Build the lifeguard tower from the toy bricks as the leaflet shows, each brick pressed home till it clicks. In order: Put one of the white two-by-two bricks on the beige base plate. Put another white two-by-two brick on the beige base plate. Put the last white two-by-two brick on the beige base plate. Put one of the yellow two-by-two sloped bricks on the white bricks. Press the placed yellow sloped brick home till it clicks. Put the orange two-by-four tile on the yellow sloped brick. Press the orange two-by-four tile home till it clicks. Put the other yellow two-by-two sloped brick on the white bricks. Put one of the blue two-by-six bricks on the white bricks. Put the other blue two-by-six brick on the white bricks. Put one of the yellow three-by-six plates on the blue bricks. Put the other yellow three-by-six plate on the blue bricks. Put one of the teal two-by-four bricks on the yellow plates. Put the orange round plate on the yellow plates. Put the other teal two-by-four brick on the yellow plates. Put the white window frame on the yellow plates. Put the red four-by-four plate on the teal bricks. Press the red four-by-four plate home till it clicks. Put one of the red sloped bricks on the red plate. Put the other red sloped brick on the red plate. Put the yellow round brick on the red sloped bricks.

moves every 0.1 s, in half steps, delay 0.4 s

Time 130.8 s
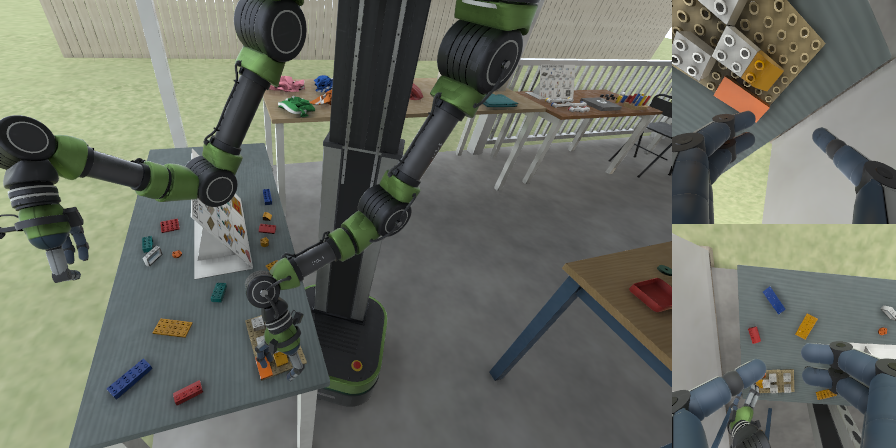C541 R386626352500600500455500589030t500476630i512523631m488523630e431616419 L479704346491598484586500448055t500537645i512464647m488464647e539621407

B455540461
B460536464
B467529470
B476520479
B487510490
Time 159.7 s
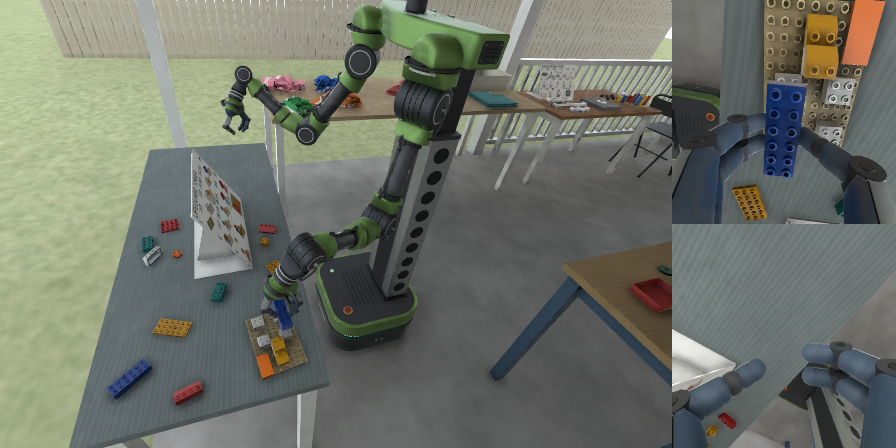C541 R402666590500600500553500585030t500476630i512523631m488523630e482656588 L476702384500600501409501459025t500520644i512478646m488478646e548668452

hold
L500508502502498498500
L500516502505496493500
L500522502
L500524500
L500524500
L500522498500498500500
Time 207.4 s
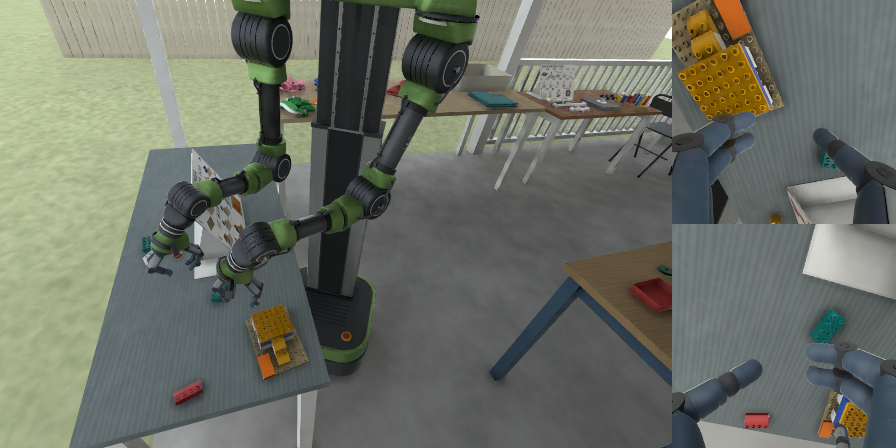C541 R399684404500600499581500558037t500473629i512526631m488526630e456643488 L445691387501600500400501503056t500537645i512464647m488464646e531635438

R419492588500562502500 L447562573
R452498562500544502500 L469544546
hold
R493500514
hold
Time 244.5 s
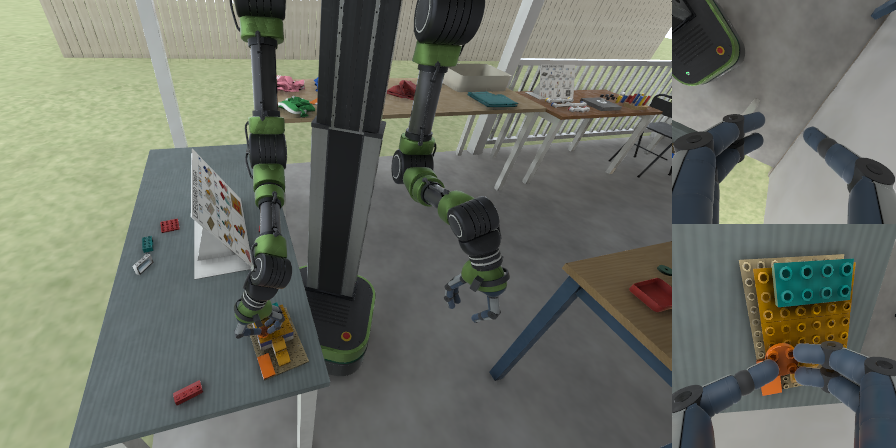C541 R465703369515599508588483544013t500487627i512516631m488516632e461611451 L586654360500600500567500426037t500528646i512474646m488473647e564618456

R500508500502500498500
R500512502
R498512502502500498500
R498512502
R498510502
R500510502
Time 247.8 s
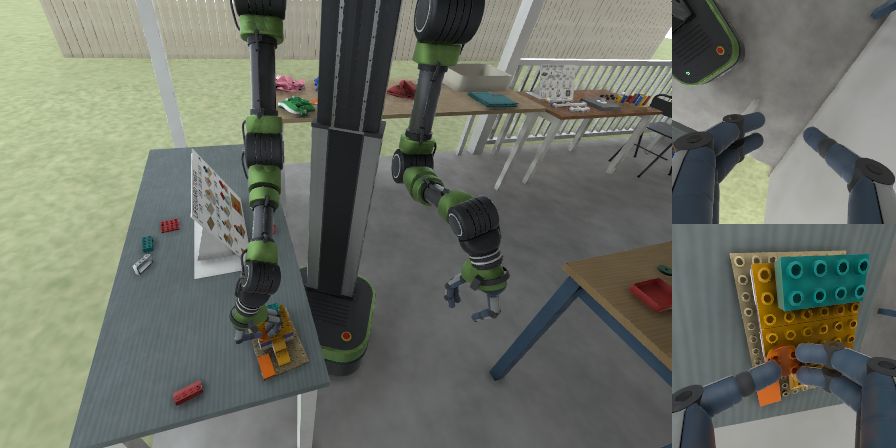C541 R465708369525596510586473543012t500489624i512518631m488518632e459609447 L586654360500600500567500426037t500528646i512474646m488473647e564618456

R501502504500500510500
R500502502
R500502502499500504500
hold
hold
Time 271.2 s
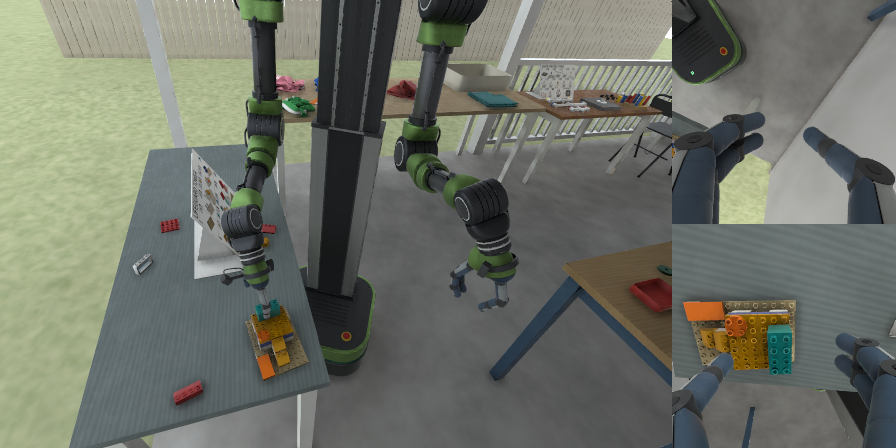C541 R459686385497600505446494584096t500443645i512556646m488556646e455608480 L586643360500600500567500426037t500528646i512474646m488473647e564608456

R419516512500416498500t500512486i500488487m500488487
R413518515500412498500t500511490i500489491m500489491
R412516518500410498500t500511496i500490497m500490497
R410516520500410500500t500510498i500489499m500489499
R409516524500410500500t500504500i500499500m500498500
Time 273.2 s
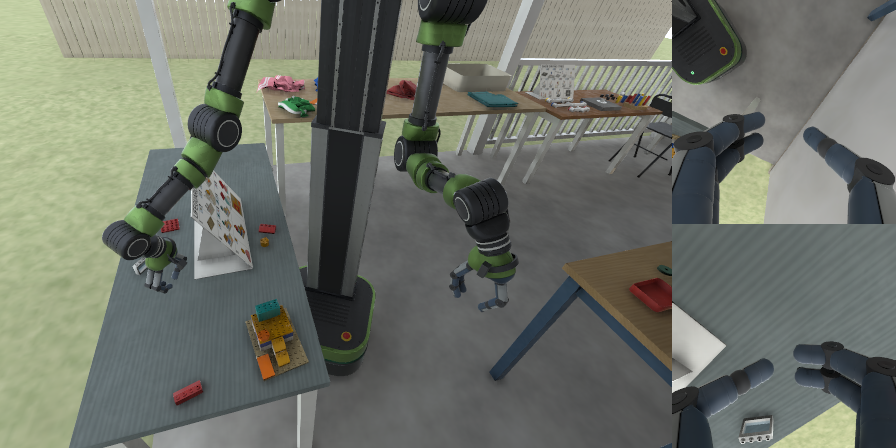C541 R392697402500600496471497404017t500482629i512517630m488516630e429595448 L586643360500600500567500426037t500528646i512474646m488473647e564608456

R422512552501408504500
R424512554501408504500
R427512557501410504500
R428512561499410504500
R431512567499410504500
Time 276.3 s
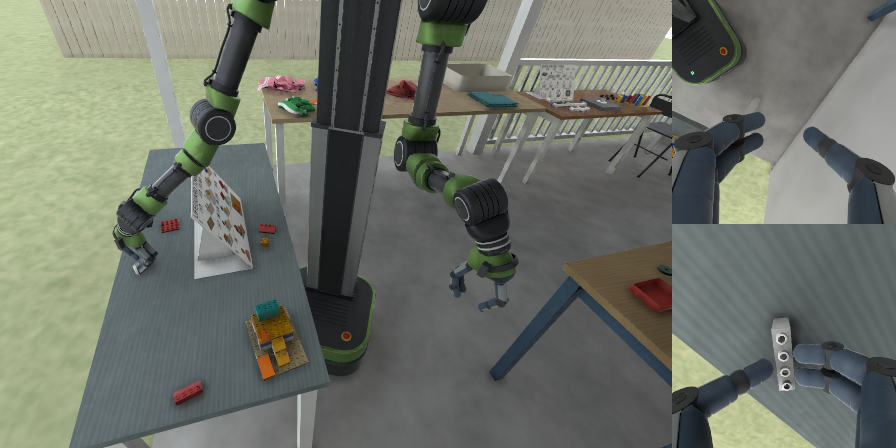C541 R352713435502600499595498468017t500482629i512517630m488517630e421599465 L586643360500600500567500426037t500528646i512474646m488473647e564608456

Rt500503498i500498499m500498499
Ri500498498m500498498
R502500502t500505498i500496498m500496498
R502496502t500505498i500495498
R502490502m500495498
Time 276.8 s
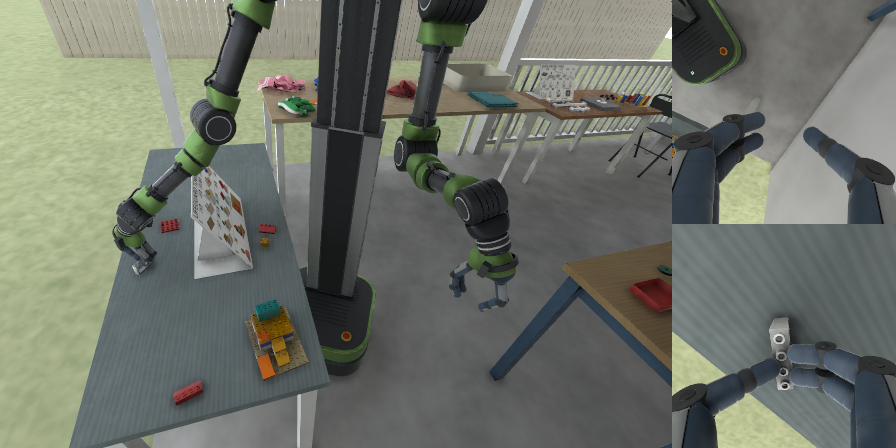C541 R352712435502600499595498468007t500488629i512512631m488512631e422599465 L586643360500600500567500426037t500528646i512474646m488473647e564608456

R502484500t500506496m500495497
R510474490
R523466472t500508495i500494497m500494497
R548468438500508500500
R572474408500518500500
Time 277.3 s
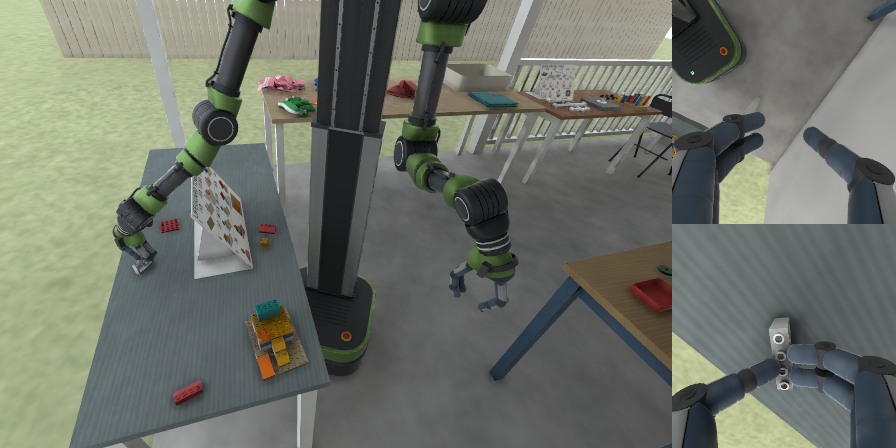C541 R352712435502600499595498468006t500488629i512511631m488511631e423599465 L586643360500600500567500426037t500528646i512474646m488473647e564608456

R591476385498538500500
R599468382498556498500t500510494i500492496m500493496
R595438395498578498500
R587406415498596498500t500511493m500492495
R588384443496610499500
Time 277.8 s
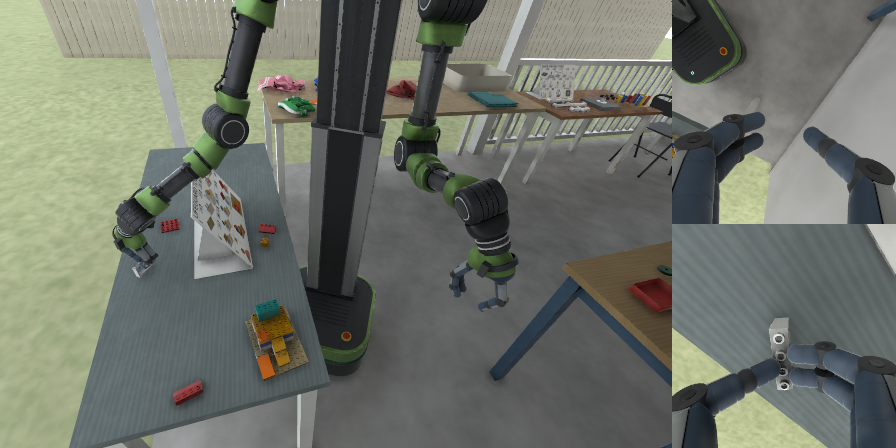C541 R360706425501600499593498463006t500488629i512511631m488511631e429602466 L586643360500600500567500426037t500528646i512474646m488473647e564608456

R593380467495612497500i500491495m500491495
R602404487497596497500t500512492i500490495
R600434496499572496500
R577464503500544498500t500513491i500490494m500490494
R544484503500524498500
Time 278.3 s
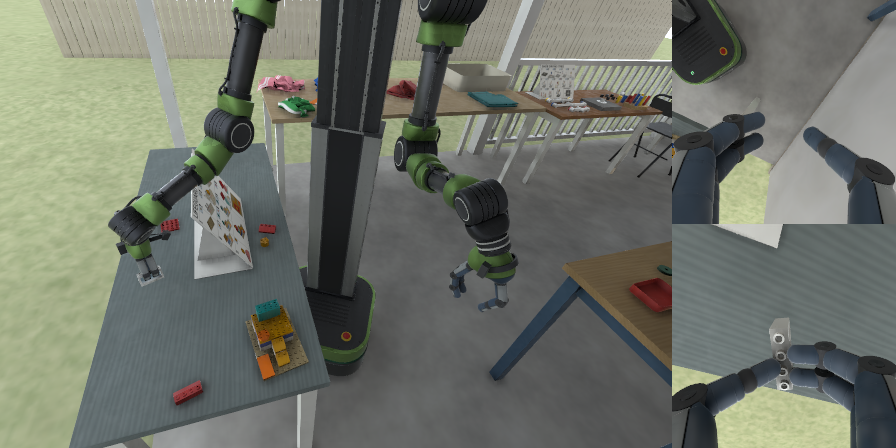C541 R377691407499600496559497419006t500488629i512511631m488511631e434601459 L586643360500600500567500426037t500528646i512474646m488473647e564608456

hold
Rt500514490i500488494m500489494
hold
hold
hold
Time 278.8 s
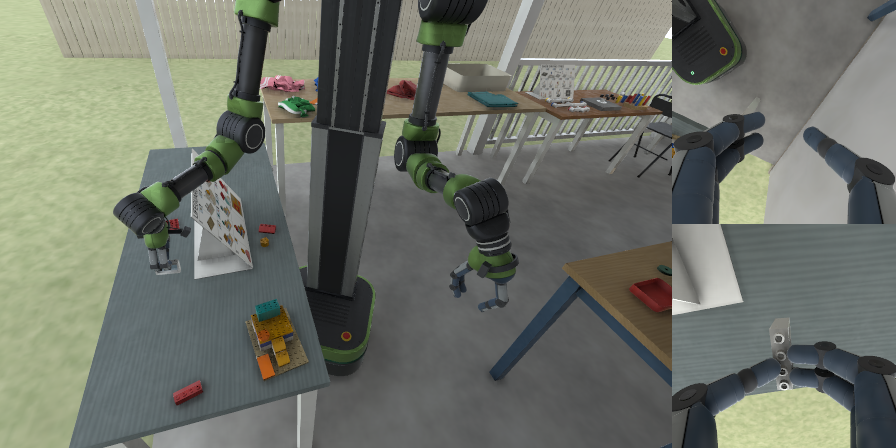C541 R392680406498600495522496403006t500488629i512511631m488511631e441604463 L586643360500600500567500426037t500528646i512474646m488473647e564608456

B500507505
B499519513
B498533523
B496545531
B495554538
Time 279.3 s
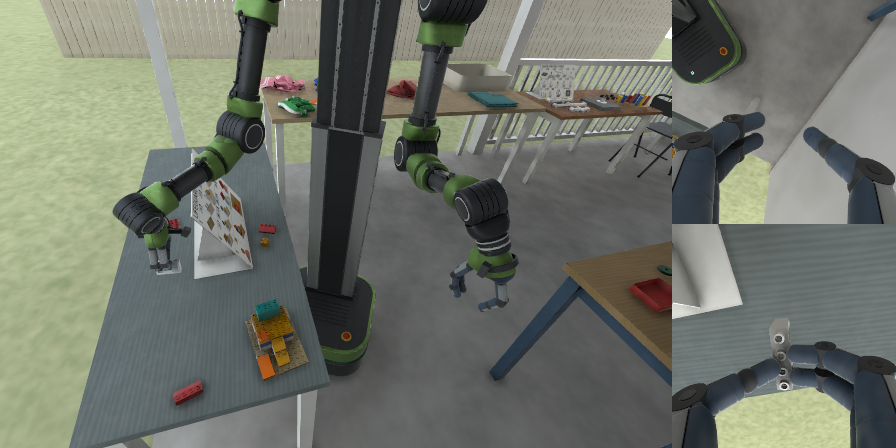C541 R392680406499600495522496402006t500488629i512511631m488511631e441604463 L586643360500600500567500426037t500528646i512474646m488473647e564608456

B495559541
B495560542
B495558541
B495553538
B497544532
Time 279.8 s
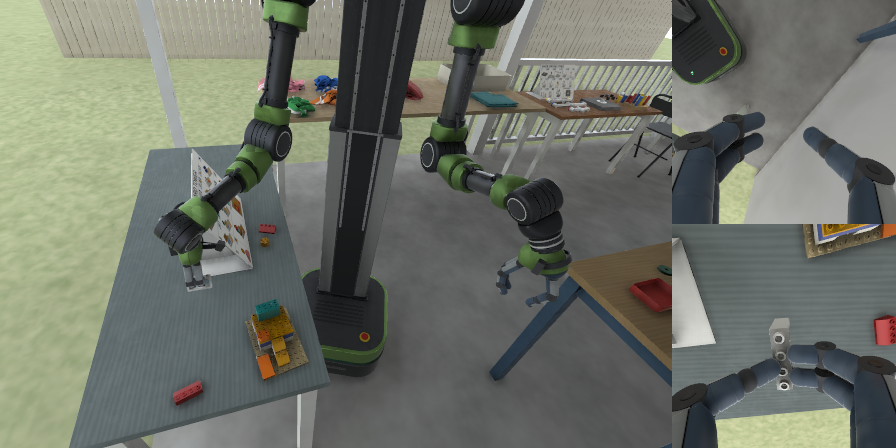C541 R423680391499600495531496405006t500488629i512511631m488511631e461604454 L621643365500600500575500433037t500528646i512473646m488473647e585608459

B498533524
B499520514
hold
hold
hold
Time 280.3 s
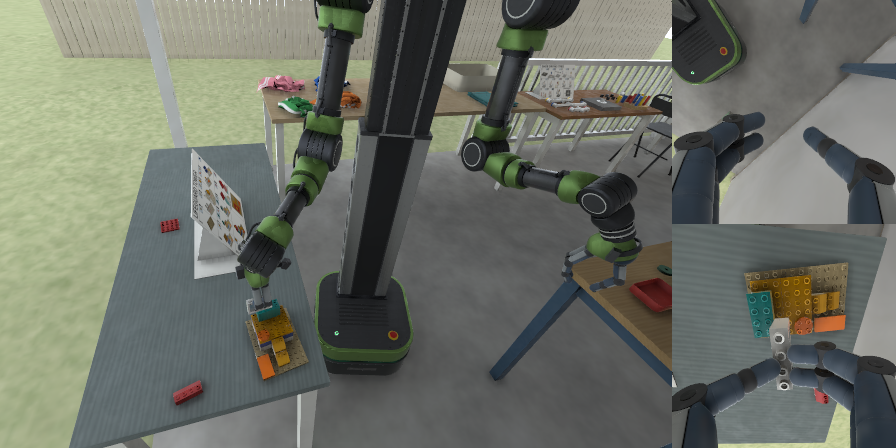C541 R465680377499600495544496410006t500488629i512511631m488511631e496603444 L664644378499600500583500444037t500528646i512473646m488473647e617608466

hold
hold
hold
hold
hold
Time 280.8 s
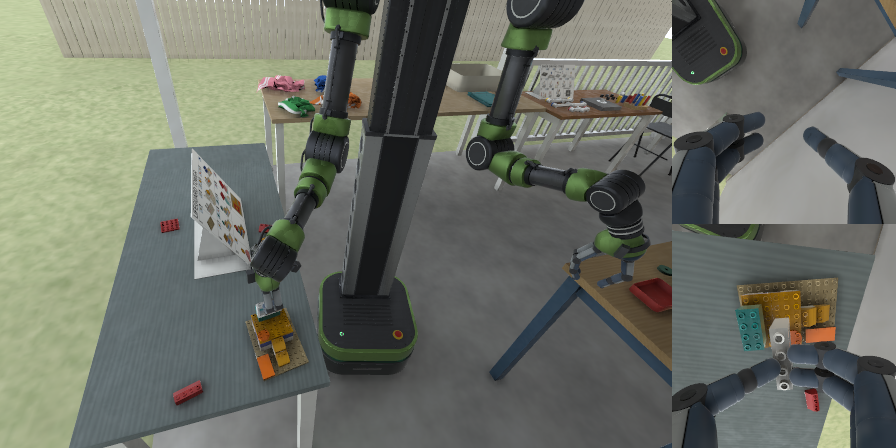C541 R469680376500600495545496411006t500488629i512511631m488511631e502603443 L668643380500600500584500445037t500528646i512473646m488473647e623608468

hold
hold
R500500502
hold
hold
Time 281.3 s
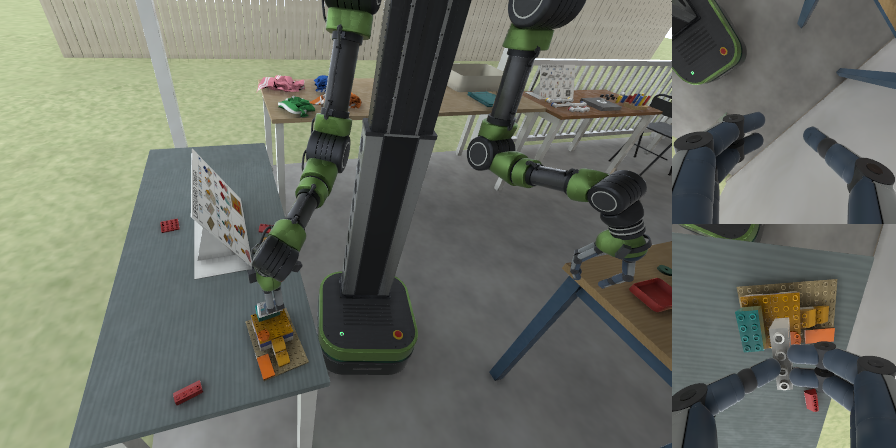C541 R469680376500600495545496411006t500488629i512511631m488511631e502604443 L669643380500600500584500445037t500528646i512473646m488473647e623608467

R500532508504502499500
R501564514506504499500
R503586514
R503584512504502499500
R502560508
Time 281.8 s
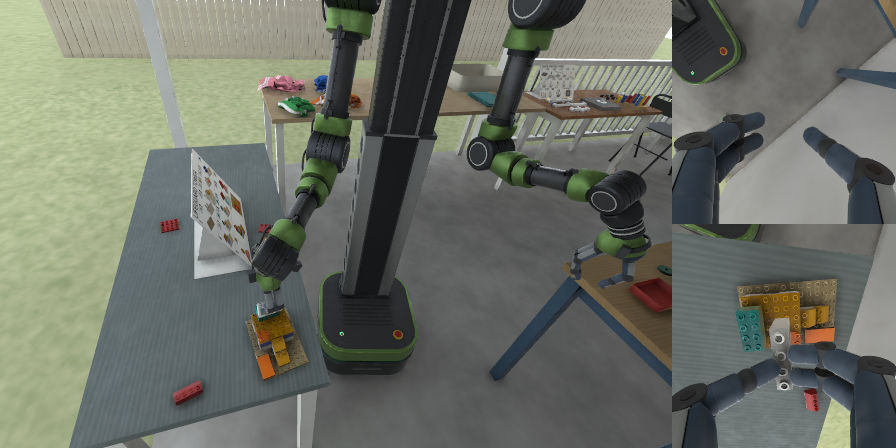C541 R469680376500600495545496411006t500488629i512511631m488511631e502604443 L669643380500600500584500445037t500528646i512473646m488473647e623608467

R501534504
hold
hold
hold
hold
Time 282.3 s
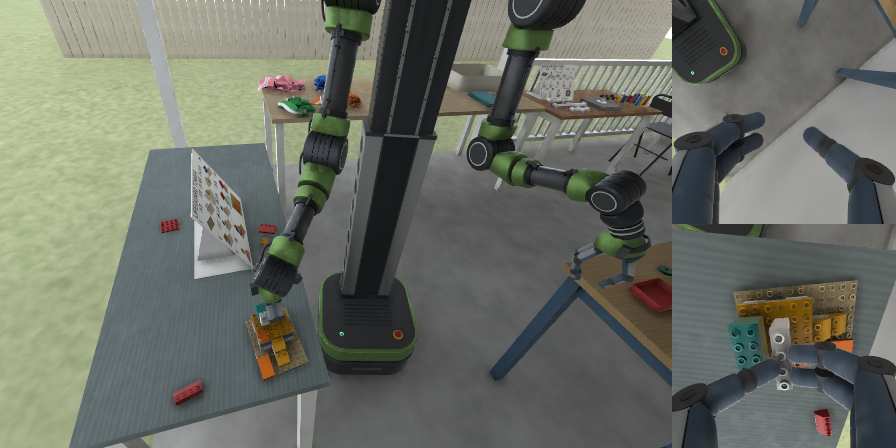C541 R470694378501600499544498410006t500488629i512511631m488511631e500602438 L669643380500600500584500445037t500528646i512473646m488473647e623608467

R500506500506502501500
R500510498511502502500
R499512496513502503500
R502514498513500503500i500488493
R502514498
R502514500
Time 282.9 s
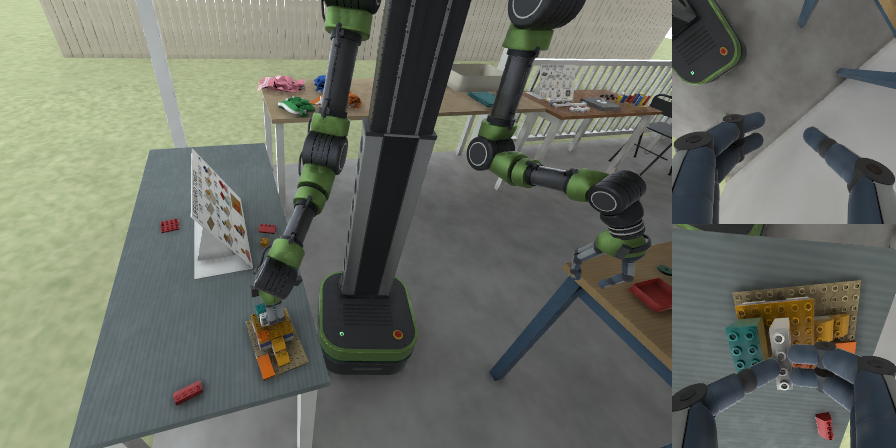C541 R470695378500600500543499410006t500488629i512511631m488511631e500601437 L669643380500600500584500445037t500528646i512473646m488473647e623608467

R500514500
R500512502
R500510502
R500508502
R500510500500500502500
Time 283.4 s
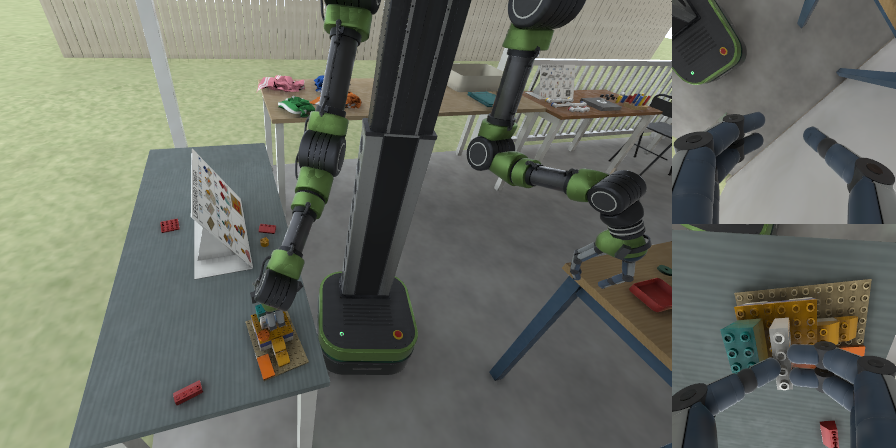C541 R470698377499600506543506410006t500488629i512511631m488511631e498597428 L669643380500600500584500445037t500528646i512473646m488473647e623608467

R500512500502500502500
R500518500505500503500
R500522502
R500522502504500501500
R500522502502500502500
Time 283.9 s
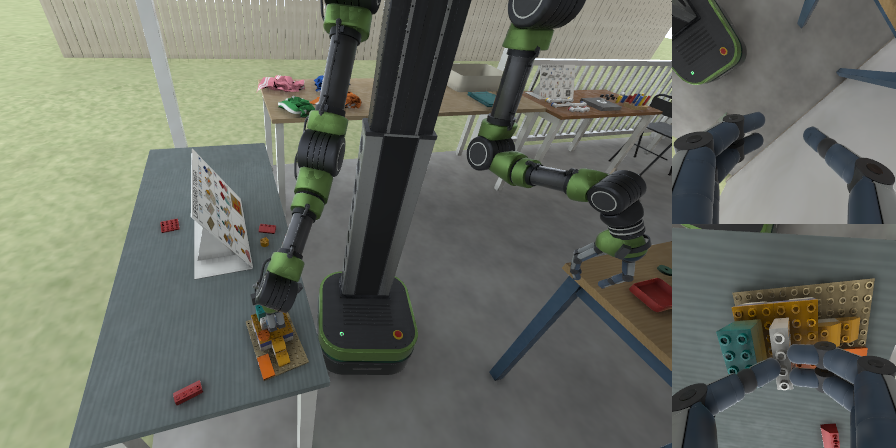C541 R470699377499600507543507410006t500488629i512512631m488512631e498596426 L669643380500600500584500445037t500528646i512473646m488473647e623608467

hold
hold
R498514502498500498500
R499508504495500497500
R497504505
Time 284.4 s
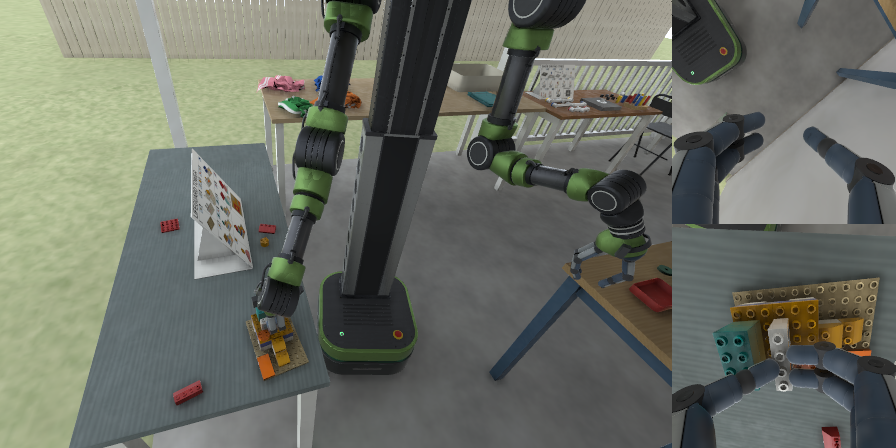C541 R470700377497599509543510410007t500487628i512511630m488511630e496592420 L669643380500600500584500445037t500528646i512473646m488473647e623607467

R497502507495500497500
R499502504495500497500
R499502504
hold
hold
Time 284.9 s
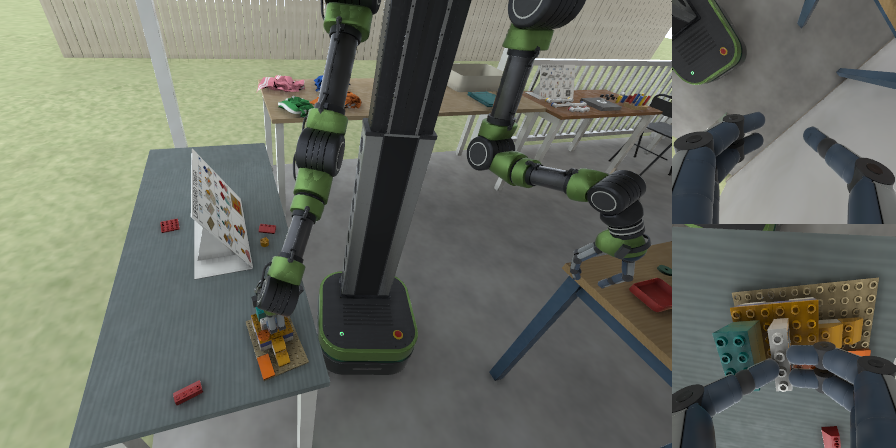C541 R470700377498600508543508410007t500487628i512511630m488511630e497594422 L669643380500600500584500445037t500528646i512473646m488473647e623608467

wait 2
Rt500508496i500494497m500494497
R500502502t500500499i500499500m500499500
R500500502t500498500i500502500m500502500
R498498502t500497500i500503500m500503500
R499494504i500504500
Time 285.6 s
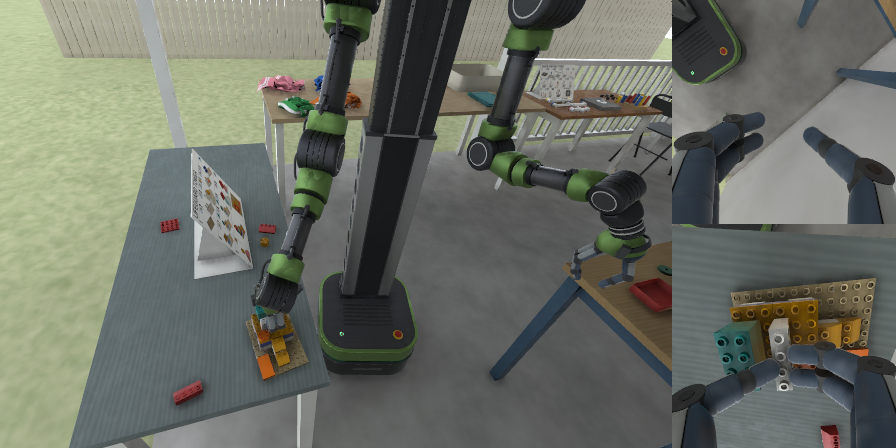C541 R470700377499600506543506410006t500488628i512511631m488511630e497596425 L669643380500600500584500445037t500528646i512473646m488473647e623608467

R498486502i500503500m500503500
R500470502t500499501
R500456502t500499501
R500460502t500499501
hold
Rt500499500
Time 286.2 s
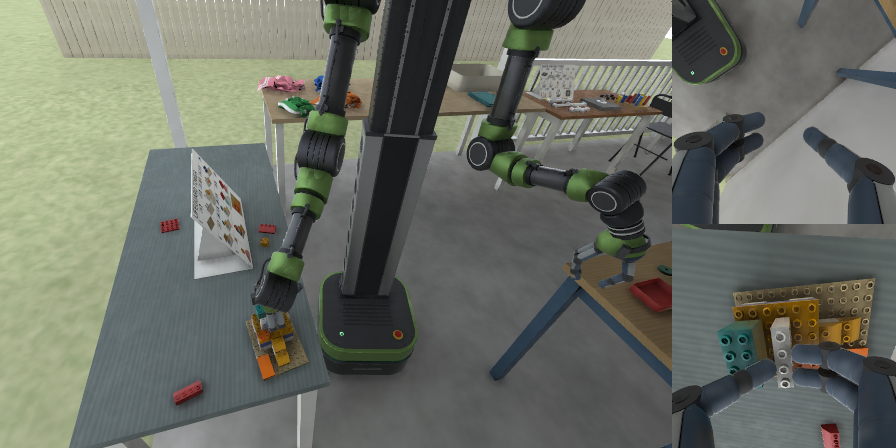C541 R470699377499600507543506410013t500485628i512515631m488514630e498596427 L669643380500600500584500445037t500528646i512473646m488473647e623608467

hold
hold
hold
R487472517t500492500i500509500m500509500
R473442535t500488500i500512500m500512500
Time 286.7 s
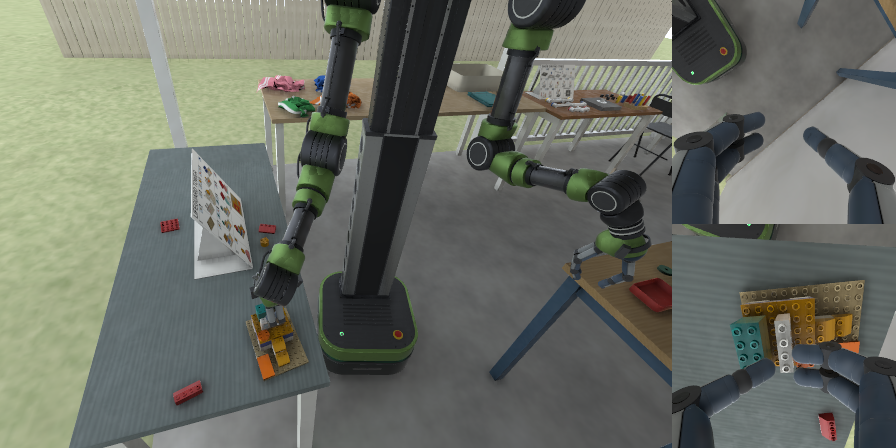C541 R470693377499600506543506410015t500483629i512515631m488515630e499599432 L669643380500600500584500445037t500528646i512473646m488473647e623608467

R442420562496496501500
R417416588494494501500
R402420612494494501500
R399424627
R403430634500498500500
R404432640502498500500
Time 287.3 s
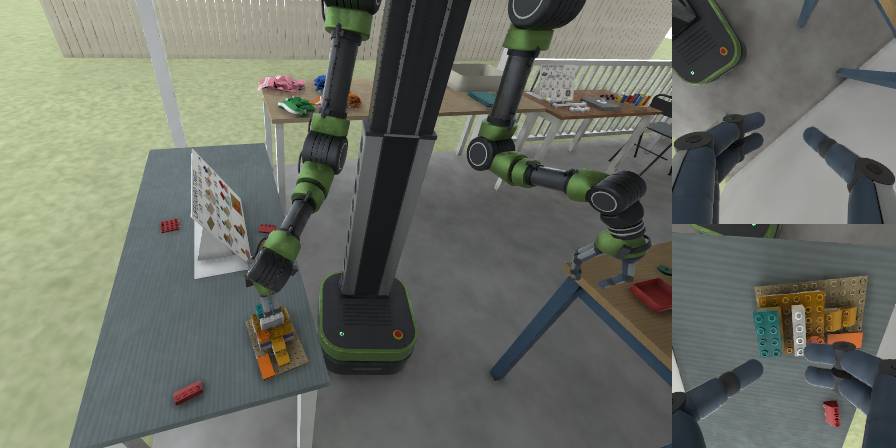C541 R465684382499600505544505410037t500472629i512526631m488526631e500602439 L669643380500600500584500445037t500528646i512473646m488473647e623608467

R404434640502496500500
R400432639500496500500
R398432638500494500500
R395434636498494500500
R395434636498494500500
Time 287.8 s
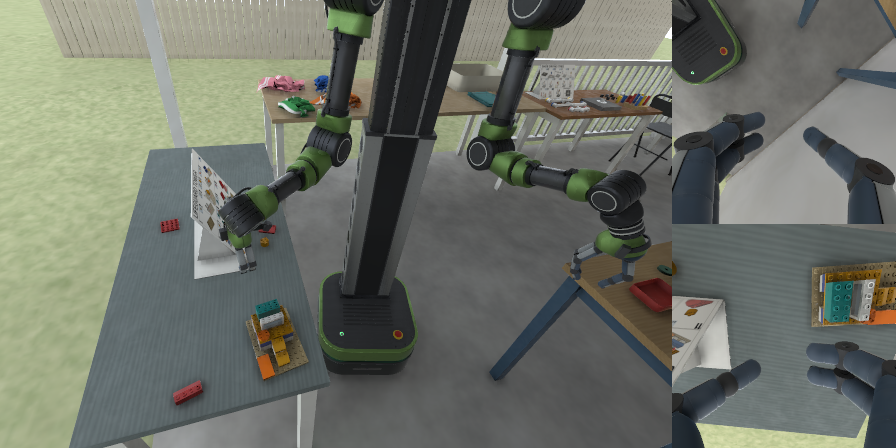C541 R446670406499600503546503411039t500471629i512527631m488527631e503607458 L669643380500600500584500445037t500528646i512473646m488473647e623608467

R395434636498494500500
R395434636
R397434634500496500500
R405440624
R417448607500498502500
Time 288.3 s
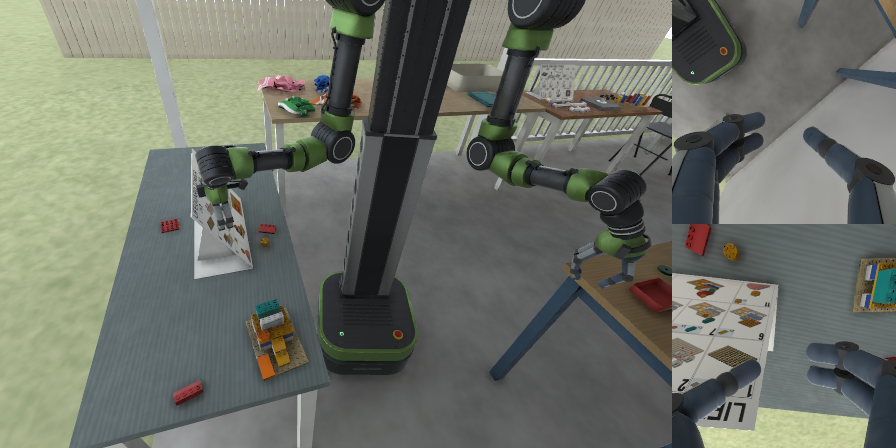C541 R426657432500600501549500413039t500471629i512527631m488527631e505608466 L669643380500600500584500445037t500528646i512473646m488473647e623608467

R443464574500498502500
hold
hold
hold
hold
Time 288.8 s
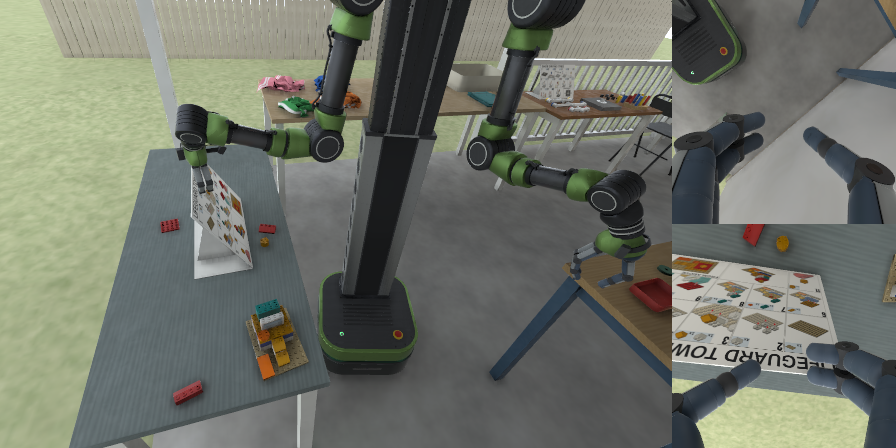C541 R408645455501600499551499414039t500471629i512527631m488527631e498607466 L668643380500600500584500445037t500528646i512473646m488473647e623608467

hold
B501497500
B503487500
B507473501
B511460501
B513451501
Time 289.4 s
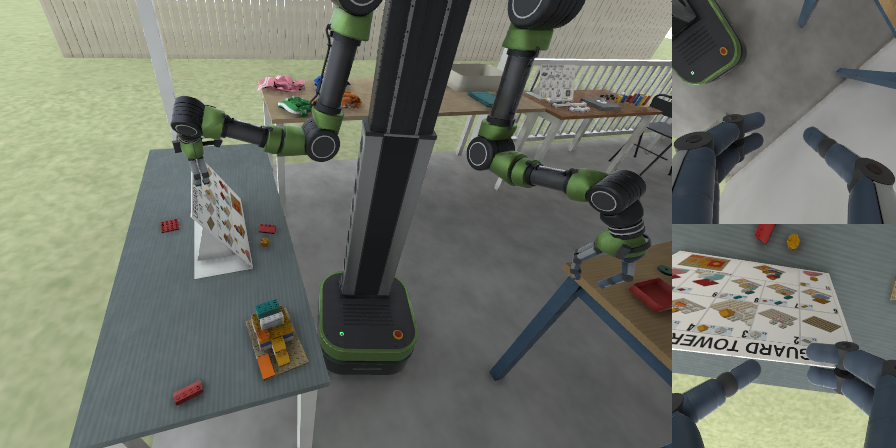C541 R405643459500600500552500414039t500471629i512527631m488527631e495606466 L668643380500600500584500445037t500528646i512473646m488473647e623608467

B514446501
B514445502
B514449502
B511457501
B508469500
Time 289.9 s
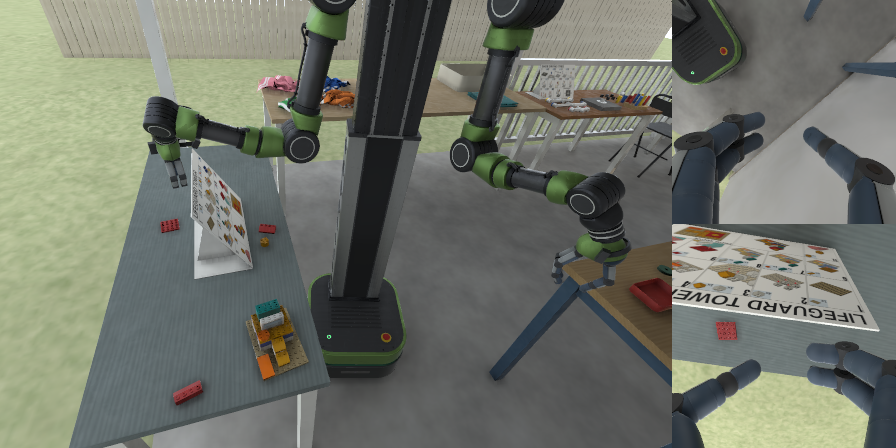C541 R388643453500600500552500414039t500471629i512527631m488527631e481606461 L651643375500600500584500445037t500528646i512473646m488473647e608608463

B505482500
hold
hold
hold
hold
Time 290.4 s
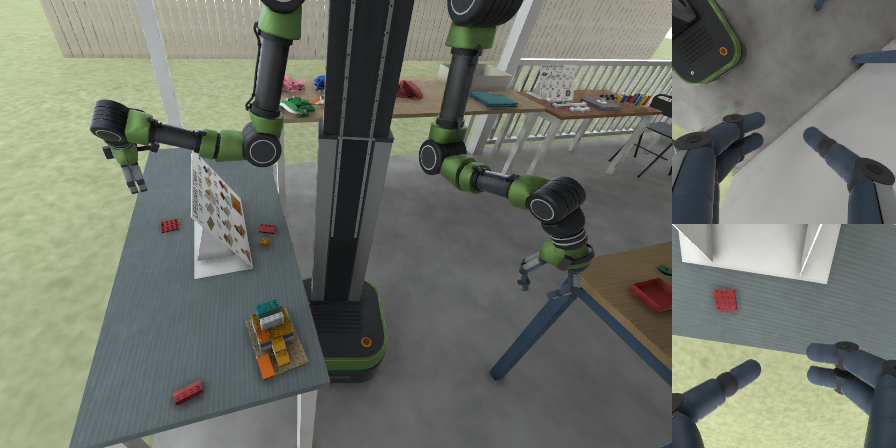C541 R365644445501600500552500415039t500471629i512527631m488527631e457606454 L629643368500600500584500446037t500528646i512473646m488473647e584608456

hold
hold
hold
hold
hold
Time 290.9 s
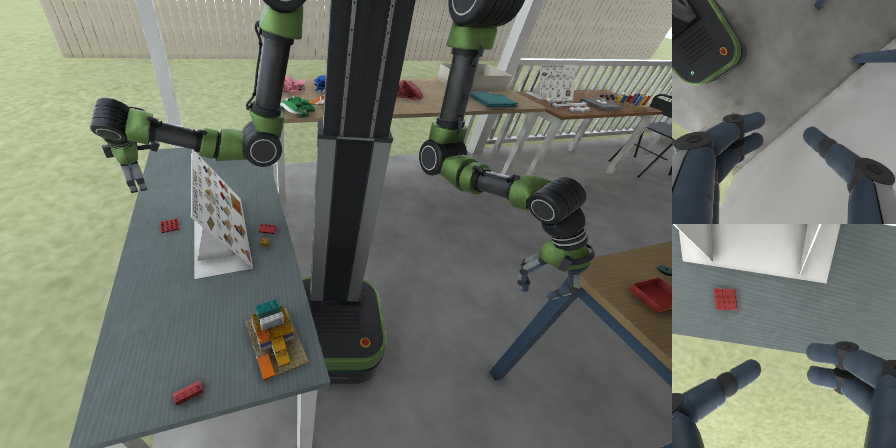C541 R366643446500600500552500415039t500471629i512527631m488527631e455606453 L630643369500600500584500446037t500528646i512473646m488473647e583608456

R500506502 L500506502
R500518500e500516500 L500516500e500516500
R500536500e500534500 L500534500e500534500
R500554502e500550500 L500554502e500550500
R500568502e502558502 L500570502e498558502
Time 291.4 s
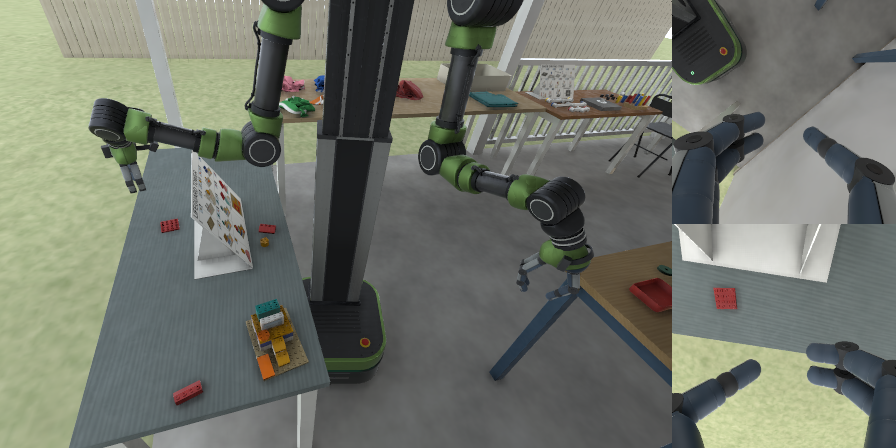C541 R366643445500600500552500415039t500471629i512527631m488527631e455606453 L629643368500600500584500446037t500528646i512473646m488473647e583608456

R500570502e502560502 L500572502e498560502
R500568502e502560500 L500568502e500560502
R500562500e500560500 L500562500e500560500
R500560500e500560500 L500560500e500560500
R500558500e500560500 L500558500e500560500
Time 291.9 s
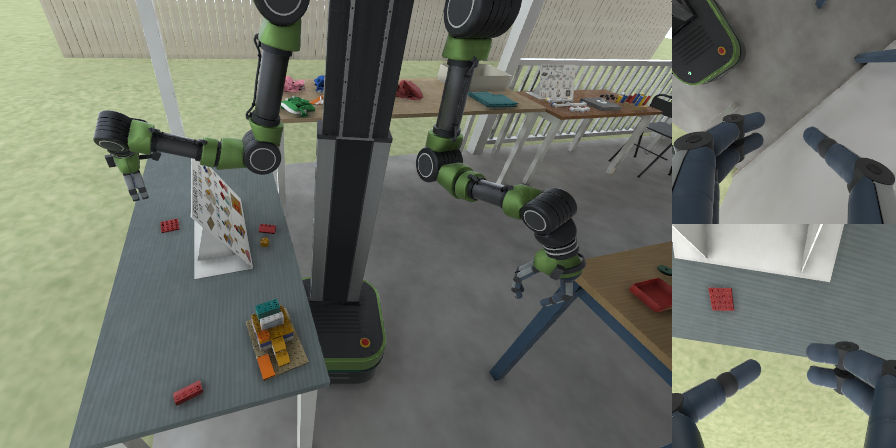C541 R365651445500600500552500415039t500471629i512527631m488527631e455613453 L629652368500600500584500446037t500528646i512473646m488473647e583614456

R500548502e498558498 L500550502e502560498
R500532502e498544498 L500534502e502544498
hold
hold
hold
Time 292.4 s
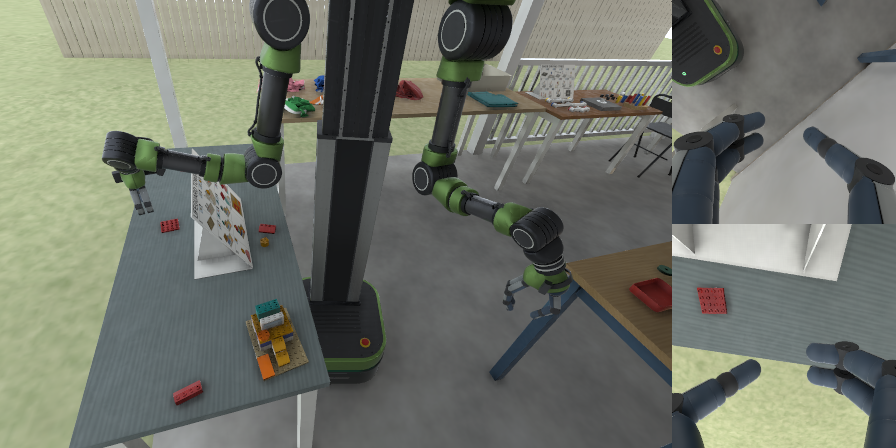C541 R365663445500600500552500415039t500471629i512527631m488527631e455624453 L629663368500600500584500446037t500528646i512473646m488473647e583625456

hold
R492510537500502500500
R480518574500510500500
R464542613500534500500
R449564630500560500500
R440590624500590500500
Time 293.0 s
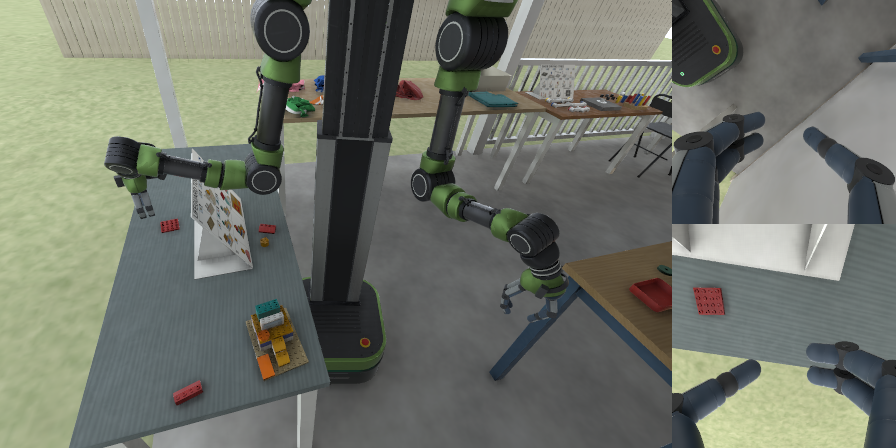C541 R365666445500600500552500415039t500471629i512527631m488527631e455630453 L629666368500600500584500446037t500528646i512473646m488473647e583631456

R436608615500608500500
R448616614502612502500
R465620619504600501500
R487632605504572501500
R498646582502544502500
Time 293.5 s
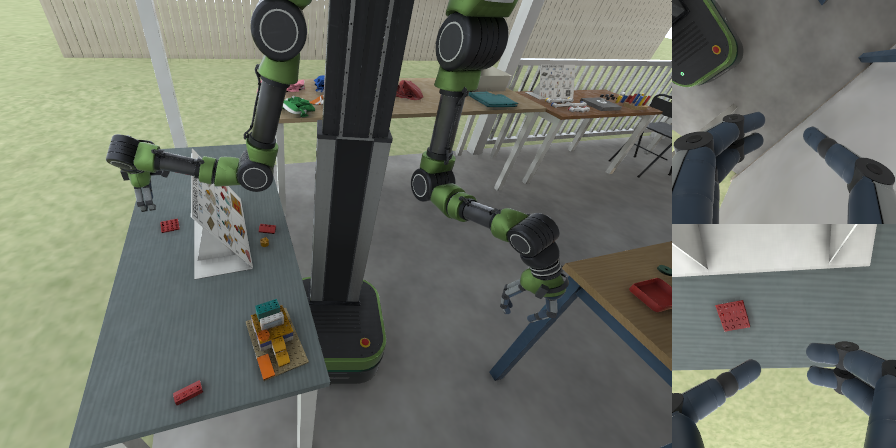C541 R359674464501600499529499404039t500471629i512527631m488527631e448628455 L629666369500600500584500446037t500528646i512473646m488473647e583631456

R505642550
R506622527 L502502500
R504582509
R503544503500500500500
hold
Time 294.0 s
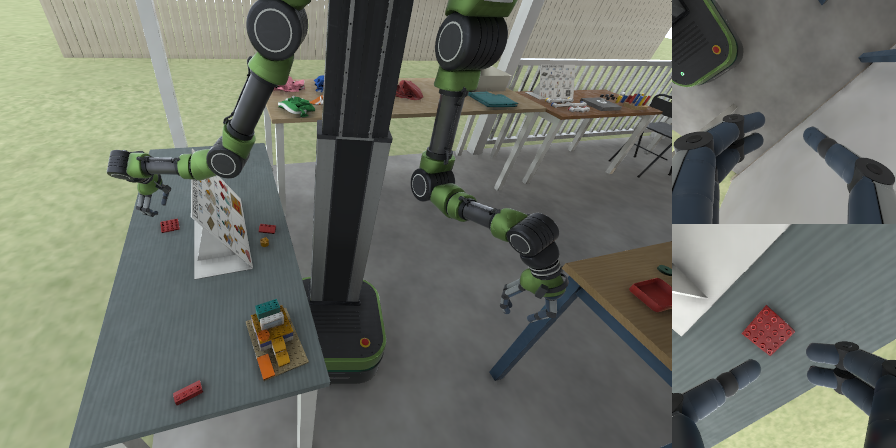C541 R352699485500600500469500405039t500471629i512527631m488527631e429621461 L629666369500600500584500446037t500528646i512473646m488473647e583631456

hold
hold
hold
R498514500
R498524500
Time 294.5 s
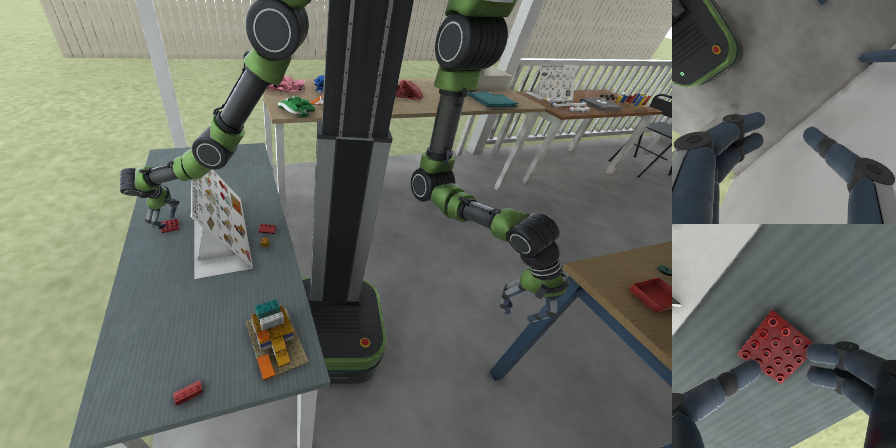C541 R352714488500600500466500406039t500471629i512527631m488527631e421617463 L629666368500600500584500446037t500528646i512473646m488473647e583631456

R498530500500500502500
R500528500
R500522500
R502516502
hold
